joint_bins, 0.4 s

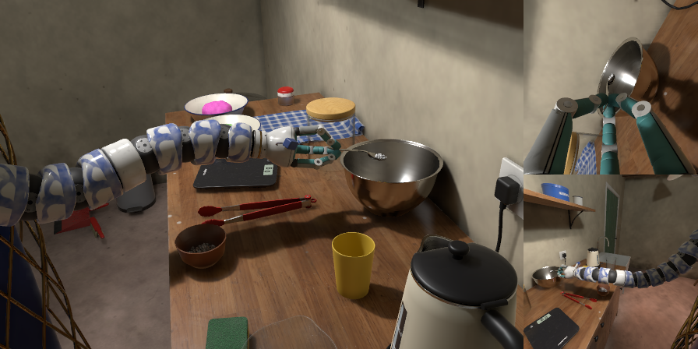R joints -73 9 6 18 -44 -12 -122, 601 545 160, 75 62 -22, -20 -10 -97, 0, tips 0 -13 145, 5 0 147, -5 0 147. Torso joints 775. Camera 1016 -288 594, -53 72 -46, 83 56 -8

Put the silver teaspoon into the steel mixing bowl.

131 135 131 129 190 111 75 14 128 128 128 128 128 128 128 128 128 128
